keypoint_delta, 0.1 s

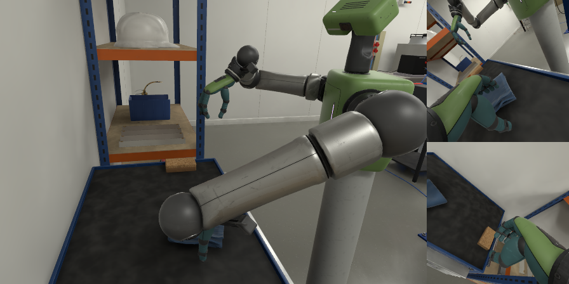R 9 250 925, -5 100 0, -97 -5 -24, 31, tips 15 24 124, 21 70 125, 4 69 125, -13 70 122, -28 72 109. L -2 425 516, 4 96 26, -15 27 -95, 84, tips 15 3 124, 21 -95 125, 4 -97 125, -12 -97 122, -27 -95 107. Camera 464, 1 35 93, 100 -3 0

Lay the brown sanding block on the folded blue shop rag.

R500500500505500501496500499t500500500i500500500r500500500l500500500 L496472494496499484499506497t500502500i500496500m500499500r500497500l499496498
